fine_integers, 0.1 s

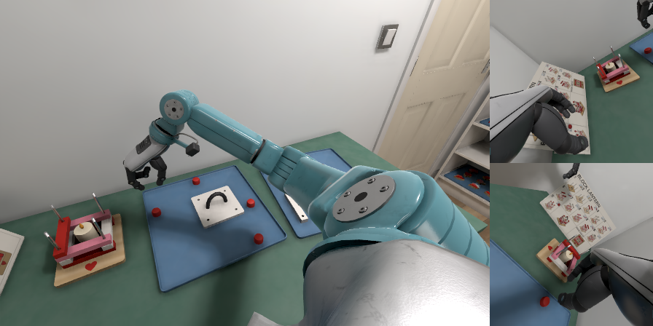R 552 -329 159, 12 -9 -99, 59 81 0, 15, tips 15 26 124, 15 68 125, 6 44 74. L 483 69 225, 0 0 -100, -99 16 0, 50, tips 15 -14 124, 21 -79 125, 4 -79 125. Base. Head -59 37. Camera 120 -74 560, 41 -68 -60, -86 -52 0
55156,-32888,15909,9239,28489,-659,1536,1472,2562,12417,1527,6836,12548,647,4359,7433,48276,6882,22478,-20398,23891,58,5019,1502,-1424,12403,2092,-7949,12506,372,-7937,12549,0,0,0,-10283,6489

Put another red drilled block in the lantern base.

52274,-37429,15213,9497,28479,-671,1507,1496,2623,12421,1521,6815,12543,644,4333,7417,48268,6872,22484,-20394,23882,67,4999,1515,-1398,12403,2089,-7969,12507,375,-7944,12545,-1,-4,-2,-10255,6486
